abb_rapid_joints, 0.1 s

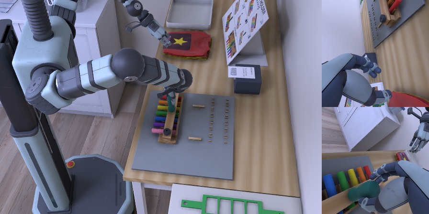R joints 121 12 28 93 -8 -37 -91, 473 -29 902, 0 0 -100, -22 98 0, 38, tips 13 14 105, 20 65 105, 5 65 105, -8 33 55. L joints 154 43 -12 125 -12 8 -111, 480 310 932, 45 27 -85, -50 86 0, 36, tips 13 -15 104, 20 -64 105, 5 -64 105, -8 -34 56. Torso joints 712. Base. Camera 379 -1062 1908, 4 70 -71, 100 -9 -4
T_ROB_R: MoveAbsJ [121.3,12.3,28.2,93.0,-8.1,-36.6,-91.4], vmax, fine, tool0;
T_ROB_R: g_MoveTo 38.5;
T_ROB_R: Set_thumb [12.6,13.6,104.6];
T_ROB_R: Set_index [20.3,64.8,104.8];
T_ROB_R: Set_middle [5.4,64.6,105.1];
T_ROB_R: Set_ring [-8.3,33.4,54.9];
T_ROB_L: MoveAbsJ [153.8,43.4,-12.3,124.8,-11.6,8.0,-110.9], vmax, fine, tool0;
T_ROB_L: g_MoveTo 36.2;
T_ROB_L: Set_thumb [12.9,-15.1,104.5];
T_ROB_L: Set_index [20.1,-63.7,105.2];
T_ROB_L: Set_middle [5.4,-64.1,104.9];
T_ROB_L: Set_ring [-8.4,-34.1,55.6];
Set_torso [712.2];
Set_base [0.0,0.0,0.0];

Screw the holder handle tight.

T_ROB_R: MoveAbsJ [117.3,5.3,25.6,80.0,-14.2,-57.3,-105.3], vmax, fine, tool0;
T_ROB_R: g_MoveTo 38.6;
T_ROB_R: Set_thumb [12.8,13.3,104.6];
T_ROB_R: Set_index [20.4,64.9,104.8];
T_ROB_R: Set_middle [5.4,64.4,105.0];
T_ROB_R: Set_ring [-8.3,33.7,54.5];
T_ROB_L: g_MoveTo 36.1;
T_ROB_L: Set_thumb [12.9,-14.8,104.5];
T_ROB_L: Set_index [20.5,-63.8,105.2];
T_ROB_L: Set_middle [5.2,-64.2,104.9];
T_ROB_L: Set_ring [-8.4,-34.2,55.3];
